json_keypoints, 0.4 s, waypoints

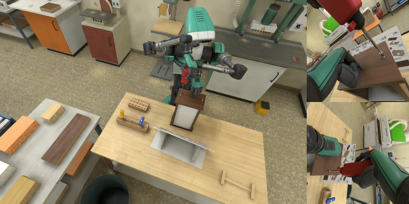R 512 -91 525, 30 -27 -92, 65 76 -1, 35, tips 13 24 124, 26 72 125, 0 75 126, -12 62 121, -28 74 110. L 515 -14 351, 33 0 -94, -94 -5 -33, 0, tips 21 -44 80, 17 -47 124, 6 -43 74, -10 -40 66, -22 -39 60. Base. Camera 1261 -233 1209, -60 -5 -80, -12 99 3
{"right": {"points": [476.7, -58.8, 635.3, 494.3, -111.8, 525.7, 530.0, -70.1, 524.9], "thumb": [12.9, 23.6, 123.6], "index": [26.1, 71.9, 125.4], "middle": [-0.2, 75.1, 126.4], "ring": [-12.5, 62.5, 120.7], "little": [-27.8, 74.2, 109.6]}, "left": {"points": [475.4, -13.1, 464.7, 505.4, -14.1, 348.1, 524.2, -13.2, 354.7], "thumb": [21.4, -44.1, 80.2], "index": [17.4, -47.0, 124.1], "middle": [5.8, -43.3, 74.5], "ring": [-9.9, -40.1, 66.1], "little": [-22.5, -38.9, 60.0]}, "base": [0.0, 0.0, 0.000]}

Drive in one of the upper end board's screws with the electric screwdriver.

{"right": {"points": [482.3, -59.3, 628.8, 503.6, -108.0, 519.3, 529.8, -78.0, 518.4], "thumb": [26.2, 72.6, 96.6], "index": [20.1, 39.7, 113.4], "middle": [3.9, 53.0, 118.1], "ring": [-12.5, 65.1, 121.7], "little": [-27.3, 71.4, 109.6]}, "left": {"points": [481.8, -14.9, 447.1, 508.3, -14.3, 329.7, 527.4, -13.4, 335.7], "thumb": [21.7, -44.8, 80.9], "index": [16.5, -51.1, 125.2], "middle": [5.8, -43.3, 74.4], "little": [-22.9, -38.1, 60.4]}}
